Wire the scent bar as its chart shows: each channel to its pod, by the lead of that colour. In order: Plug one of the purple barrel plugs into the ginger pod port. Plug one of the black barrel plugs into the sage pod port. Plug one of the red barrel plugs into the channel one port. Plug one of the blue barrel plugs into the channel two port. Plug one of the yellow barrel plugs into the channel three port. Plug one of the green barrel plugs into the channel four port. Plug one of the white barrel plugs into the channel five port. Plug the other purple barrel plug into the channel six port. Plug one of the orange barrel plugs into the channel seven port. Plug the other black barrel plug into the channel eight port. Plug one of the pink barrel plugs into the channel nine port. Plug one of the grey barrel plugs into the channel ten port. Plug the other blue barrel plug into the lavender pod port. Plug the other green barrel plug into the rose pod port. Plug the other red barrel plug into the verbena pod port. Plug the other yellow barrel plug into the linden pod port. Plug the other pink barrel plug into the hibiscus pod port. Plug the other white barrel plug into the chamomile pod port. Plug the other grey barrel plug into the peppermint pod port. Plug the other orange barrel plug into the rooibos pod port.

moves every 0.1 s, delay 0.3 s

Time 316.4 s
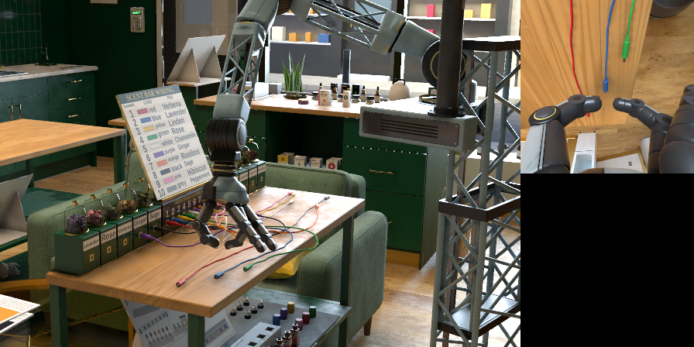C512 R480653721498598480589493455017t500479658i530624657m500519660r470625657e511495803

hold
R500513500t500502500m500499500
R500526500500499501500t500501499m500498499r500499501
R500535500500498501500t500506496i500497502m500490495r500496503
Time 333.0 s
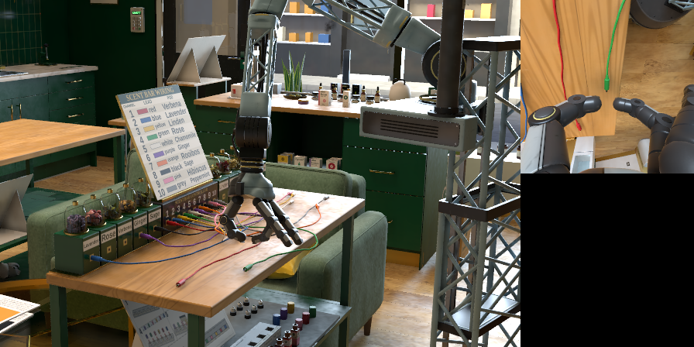C512 R497652736498598480589493455018t500479658i530624657m500519660r470625657e516483804

hold
R500509499t500503500m500497500
R501519499t500504498i500498502m500494497r500499501e493511486
R501527498500499501500t500501500i500501500m500499500r500500499e491515478
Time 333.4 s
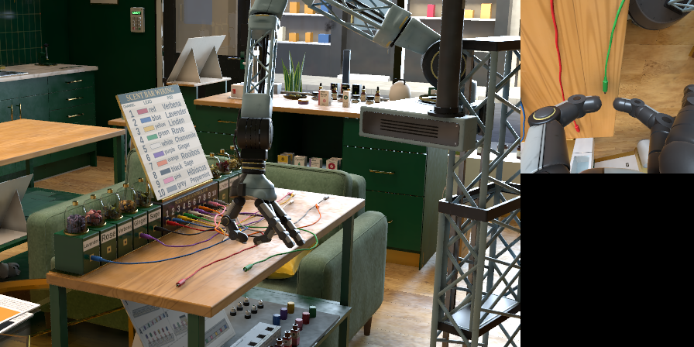C512 R498653736498598480589493455018t500479658i530624657m500519660r470625657e516483803

R500528498500498501500t500502499i500500501m500496498r500499500e491515473
R500526499t500506497i500496503m500490495r500496503e492515474
R501523499t500499500i500500499m500500501r500501499e492517486
R500518500t500499502m500504503r500502499e493517499
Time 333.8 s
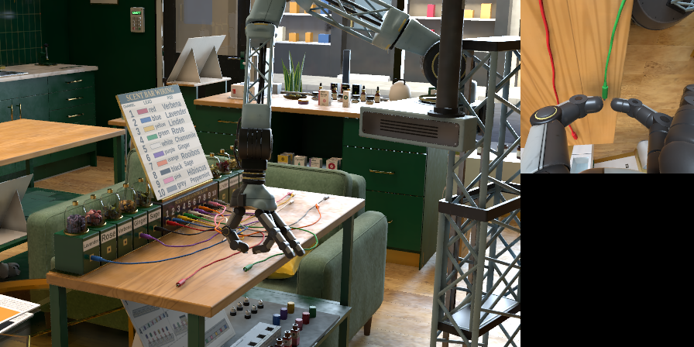C512 R498662736498598480590493457011t500481657i530624657m500516659r470623658e513489796

R499512500t500498502e494514506
R499506501i500502499e497508505
Rt500498502i500501500
hold
